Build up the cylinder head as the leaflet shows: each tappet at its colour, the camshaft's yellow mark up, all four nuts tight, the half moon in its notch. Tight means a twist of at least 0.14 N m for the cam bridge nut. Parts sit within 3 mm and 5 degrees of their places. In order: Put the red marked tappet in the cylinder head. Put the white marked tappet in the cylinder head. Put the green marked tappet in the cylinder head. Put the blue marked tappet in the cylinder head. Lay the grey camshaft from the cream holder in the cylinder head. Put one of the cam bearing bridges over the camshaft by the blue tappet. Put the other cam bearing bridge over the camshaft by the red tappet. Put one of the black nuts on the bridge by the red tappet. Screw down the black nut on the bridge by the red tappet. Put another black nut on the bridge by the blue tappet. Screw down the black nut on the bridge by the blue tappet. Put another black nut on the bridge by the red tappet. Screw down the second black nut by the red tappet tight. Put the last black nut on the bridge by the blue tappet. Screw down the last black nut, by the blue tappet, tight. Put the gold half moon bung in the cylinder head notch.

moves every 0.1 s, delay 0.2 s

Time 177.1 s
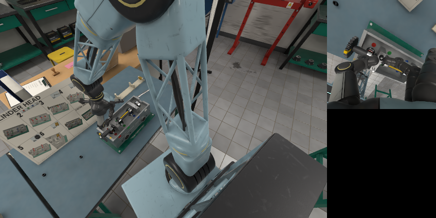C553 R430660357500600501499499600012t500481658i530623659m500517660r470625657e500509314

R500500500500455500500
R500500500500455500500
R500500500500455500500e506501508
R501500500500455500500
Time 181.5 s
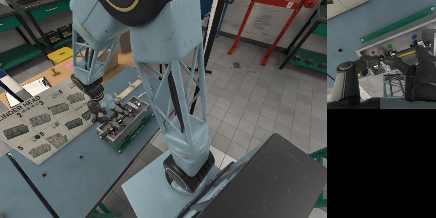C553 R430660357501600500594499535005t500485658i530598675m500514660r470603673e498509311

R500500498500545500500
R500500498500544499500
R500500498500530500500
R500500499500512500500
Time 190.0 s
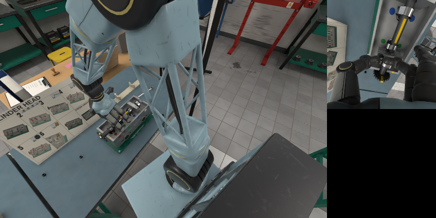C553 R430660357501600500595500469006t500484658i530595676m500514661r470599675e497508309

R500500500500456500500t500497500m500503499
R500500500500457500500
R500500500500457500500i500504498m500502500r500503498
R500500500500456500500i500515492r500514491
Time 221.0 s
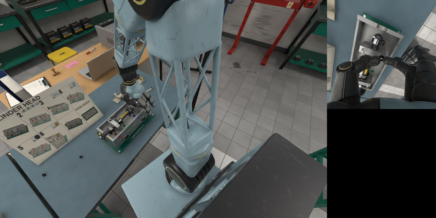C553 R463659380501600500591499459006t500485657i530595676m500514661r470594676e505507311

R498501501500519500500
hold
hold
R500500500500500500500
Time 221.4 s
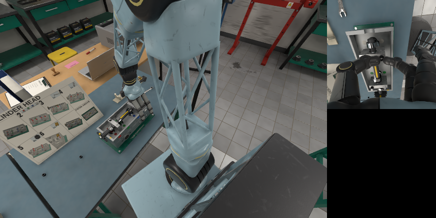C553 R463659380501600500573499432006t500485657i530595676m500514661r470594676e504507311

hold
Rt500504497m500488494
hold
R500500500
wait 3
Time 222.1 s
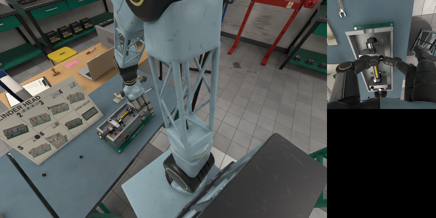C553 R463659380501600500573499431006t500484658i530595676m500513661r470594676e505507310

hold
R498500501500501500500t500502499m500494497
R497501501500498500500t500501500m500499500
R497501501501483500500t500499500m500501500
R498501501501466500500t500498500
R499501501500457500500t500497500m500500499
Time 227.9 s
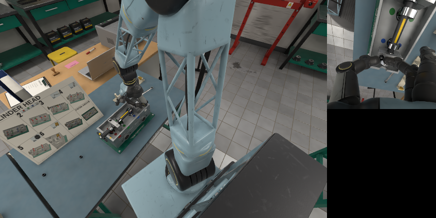C553 R463659380501600500414501551007t500484658i530606671m500514661r470600674e510507314

R500500500500544500500i500498501
R500500500500544500500
R500500500500544500500i500499500r500497501
R500500500501544500500i500499500
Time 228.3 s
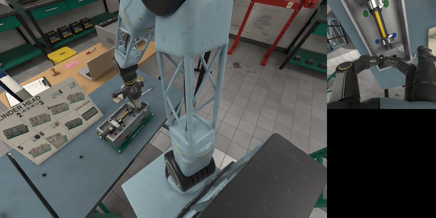C553 R463659380501600500462501593007t500484658i530600674m500514661r470599675e509507313

R500500500501544500500
R500500500500544500500t500507497i500497501r500498501
R500500500500543500500i500496501
R500500500500544500500
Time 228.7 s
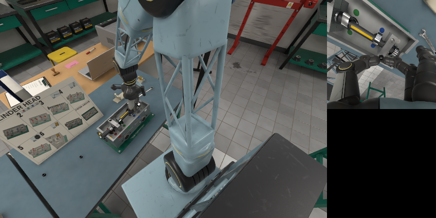C553 R463660380501600500518499598006t500484658i530599674m500513660r470596676e509507313

R500500500500544500500i500498501m500490495
R500501500500544500500
R500501500500544500500
R500501500500544500500
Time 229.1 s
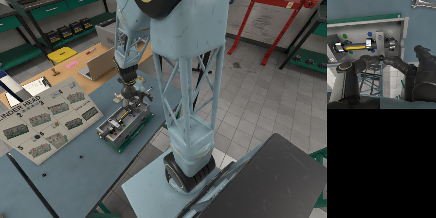C553 R463659380501600500573499568005t500485658i530596676m500513661r470595676e507507312

R500501500500544500500
R500501500500544500500
R500501500500544500500
R500501501500544500500
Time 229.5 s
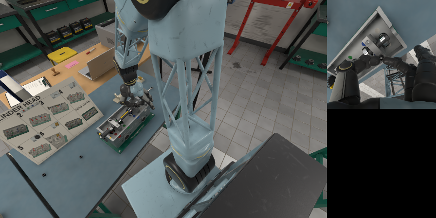C553 R463659380501600500599499511005t500485658i530595676m500513661r470595676e507507311

R500501501500544500500
R500501501500544500500
R500501501500534500500
R500501501500517500500
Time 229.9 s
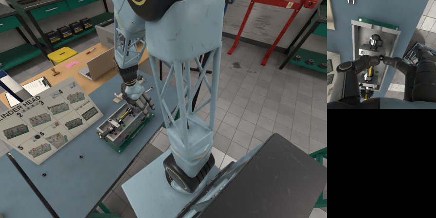C553 R463660380500600500586500449005t500485658i530595676m500513661r470595676e505507310

hold
hold
R500500500500500500500
hold
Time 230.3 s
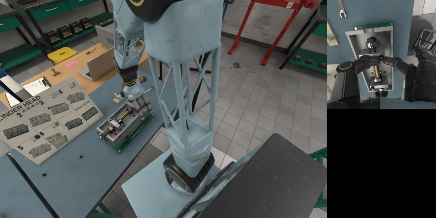C553 R463660380500600500572500430005t500485658i530595676m500513661r470595676e505507310

hold
hold
Rt500505496m500492495
R500501501500497500500t500502498m500496498
R500501501500483500500t500499500m500500501
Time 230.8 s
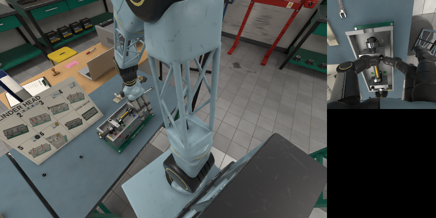C553 R463659380500600500572500430005t500485658i530595676m500513661r470595676e505507310

R500500501500466500500m500501500
R500500501500457500500m500501500
R500500500500455500500t500498500m500501499
R500500500500456500500t500497500m500503500
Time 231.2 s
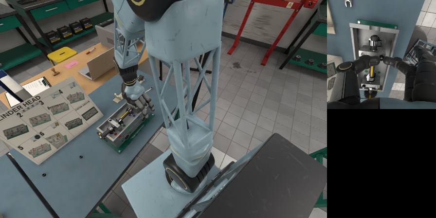C553 R463660380500600500590500457007t500484658i530595676m500514661r470595676e505507310

R500500500500456500500t500497500
R500500500500456500500i500511494m500502500r500511494
R500500500500456500500i500517491r500519490
R500500500500456500500i500517490r500520488
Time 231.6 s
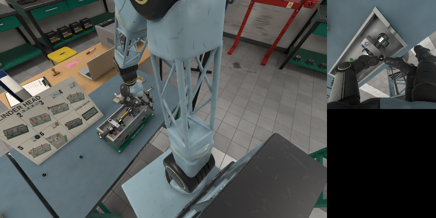C553 R463660380501600500598499520012t500481658i530595676m500517661r470595676e506507311

R500500500500455500500i500516489m500499500r500515489
R500500500500455500500i500513490r500506495
R500500500500456500500i500510492r500506495
R500500499500456500500
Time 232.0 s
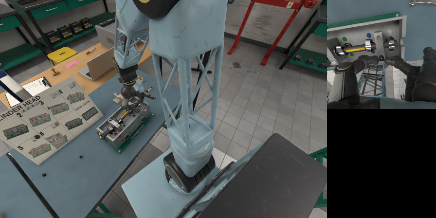C553 R463660380501600500566499575013t500481658i530617664m500517661r470614666e507507312

R500500500500456500500r500506495
R500500500500456500500
R501500500500456500500i500501499r500505496
R501500500500456500500r500505496
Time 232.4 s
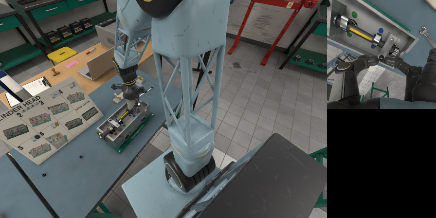C553 R463660380501600500500500600012t500481658i530624658m500516661r470618663e508507313

R500499500500456500500r500505496
R500500500500456500500r500504496
R500500500500456500500r500503497
R501500500500456500500
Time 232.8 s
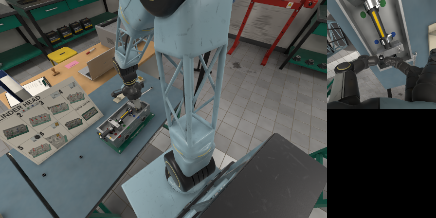C553 R463660380501600501439500580012t500481658i530625657m500516661r470622659e509507313

R500500500499456500500
R500500500499456500500
R500500500500456500500
R500500500500456500500
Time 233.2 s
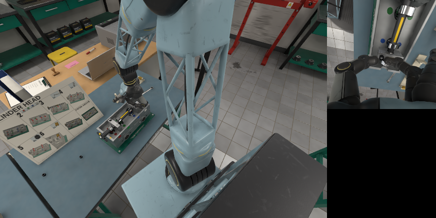C553 R463660380500600500404501527012t500481658i530625657m500516661r470624657e510507314

R500500500500456500500
R500500501500456500500
R501500500500456500500
R500500500500456500500
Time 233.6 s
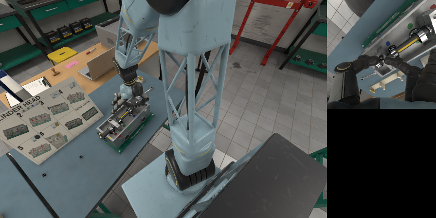C553 R463660380500600500404500471012t500481658i530625657m500516661r470624657e511507315

R500500500500456500500e506500504
R500500500500456500500
R501500500500456500500
R500500500500465500500
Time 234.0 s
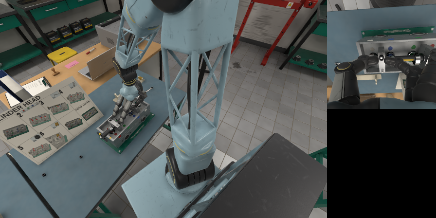C553 R463660380501600500441500420012t500481658i530625657m500516661r470624657e513507316

R500500500500483500500
R500500500500496500500
hold
hold
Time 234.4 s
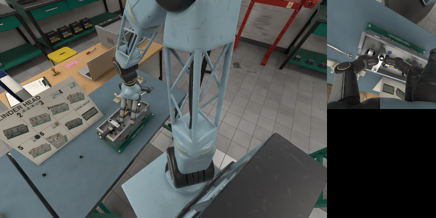C553 R463660380501600500477500403012t500481658i530625657m500516661r470624657e514507317

R500499500t500504500m500496500
R500499500500501500500t500505500m500494500
R500499500500502500500t500505500
R500500500500505500500t500504500m500499499
R500500500500519500500t500500499m500497498
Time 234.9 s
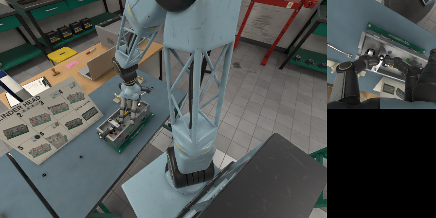C553 R463660380501600500476500403006t500484658i530625657m500514661r470624657e514507317

R500501500500535500500t500502498i500496503m500493496r500496503
R500500500500543500500t500504496i500493506m500489494r500493506
R500500500500544500500t500505496i500492506m500488494r500492506
R500500500500544500500t500506496i500492506r500492506
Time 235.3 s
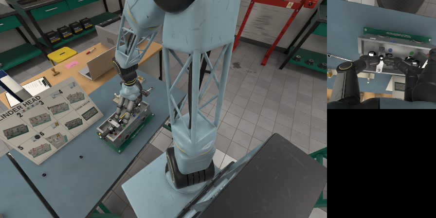C553 R463660380501600500438500422006t500484658i530621660m500513661r470621660e513507316

R501500500500544500500i500492506r500492506
R501500500500544500500i500492505r500492505
R501500500500544500500i500492505r500492505
R501500500500544500500i500492505m500489494r500492505
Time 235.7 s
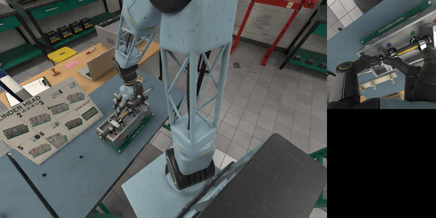C553 R463660380501600500406501467006t500484658i530613666m500513661r470612666e512507315

R501500500500543500500i500492505r500492505
R501500500500543500500i500492504r500492505
R500500500500544500500i500491504r500491504
R500500500500544500500
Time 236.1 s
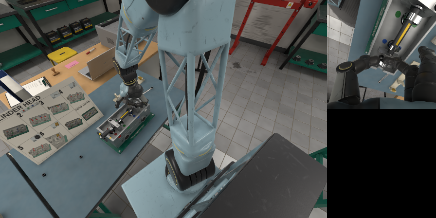C553 R463660380501600500404501530006t500484658i530603672m500513661r470603672e511507315

R500500499500544500500
R500500499500544500500
R500500499500544500500
R500500499500543500500
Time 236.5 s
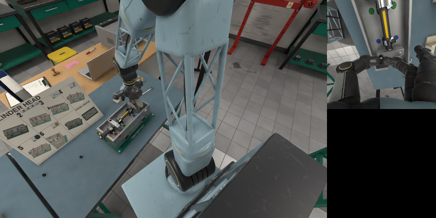C553 R463660380501600500441500581006t500484658i530595675m500513661r470595676e510507314

R500500499500543500500
R500500499500544500500
R500500499500544500500
R500500500500544500500
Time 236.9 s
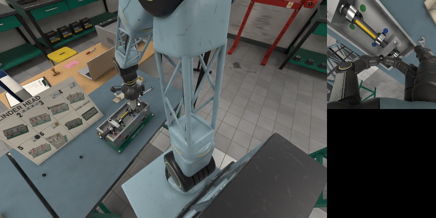C553 R463660380500600500509500600006t500484658i530595675m500513661r470595676e508507313

R500500500500544500500
R499500500500544500500
R499500500500543500500
R499500500500543500500
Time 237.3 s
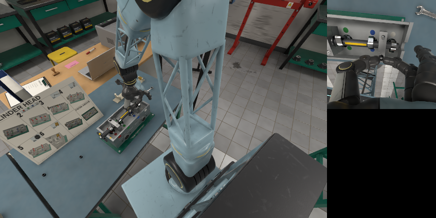C553 R463660380500600500561500579006t500484658i530595675m500513661r470595676e508507312

R499500500500544500500
R499500500500544500500
R499500500500544500500
R499500500500544500500
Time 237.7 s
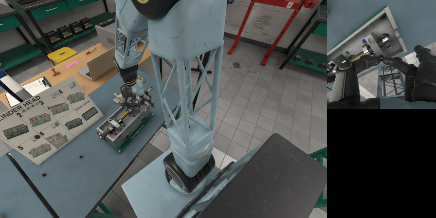C553 R463660380500600500598500520006t500484658i530595675m500513661r470595676e506507311

R499500500500544500500
R499500500500544500500
R499500500500544500500
R499500500500534500500
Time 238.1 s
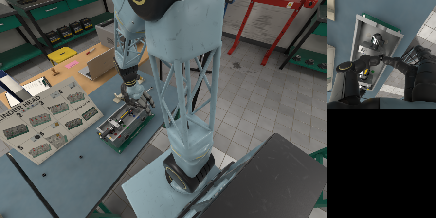C553 R463660380500600500590500457006t500484658i530595675m500513661r470595676e505507310

R499500501500517500500
hold
hold
R500500500500500500500
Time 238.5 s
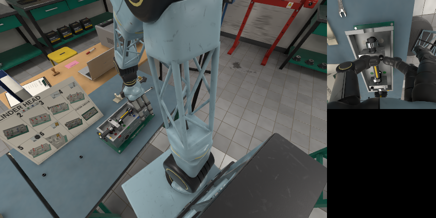C553 R463660380501600500572500431006t500484658i530595675m500513661r470595676e504507310

hold
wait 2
Rt500505497i500499501m500491496
R499500501500497500500t500502499m500496498
R499500501500483500500t500499500i500500499m500501500
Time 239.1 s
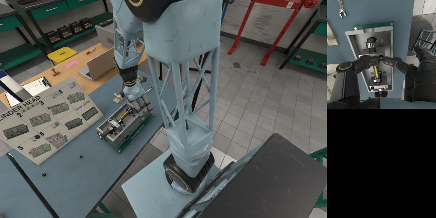C553 R463660380501600500572500431005t500484658i530595675m500513661r470595676e505507310

R499500501500466500500i500500499
R500500500500457500500t500498500m500501500
R500500500500455500500t500498500i500501500m500501500
R500500500500455500500t500497500i500503499m500502500r500502499
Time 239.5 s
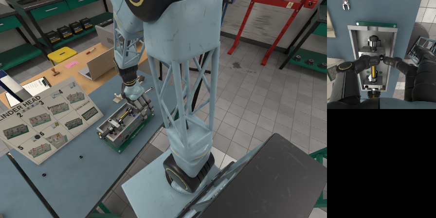C553 R463660380501600500590499457008t500484658i530594675m500515661r470595676e505507311

R500500501500456500500t500498500m500503499
R500500500500456500500m500502500
R500500500500456500500i500511494m500501500r500513494
R501500500500456500500i500515492r500520489
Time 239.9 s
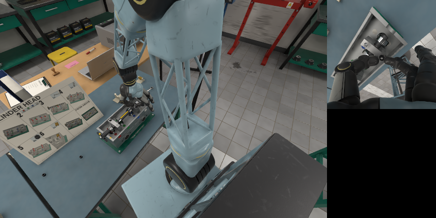C553 R463660380501600500599499513012t500481658i530597675m500516661r470596675e506507311

R500500500500456500500i500520488m500499499
R500500500500456500500i500513492r500515489
R500500500500455500500i500510492r500510492
R501500500500455500500i500507494r500507494
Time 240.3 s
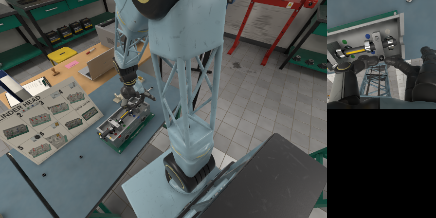C553 R463660380501600500572499570013t500481658i530612666m500517661r470613666e507507312

R501499500500456500500r500504497
R500499499500456500500
R500500500500456500500i500502499
R500501500499456500500
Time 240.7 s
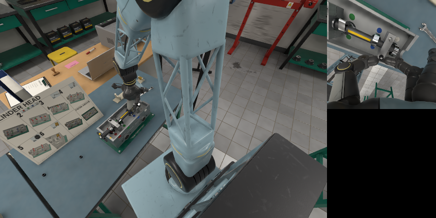C553 R463660380501600501515499599012t500481658i530623658m500517660r470623658e508507312

R500500500499456500500
R500500500500456500500
R500499500500456500500
R501500500500456500500
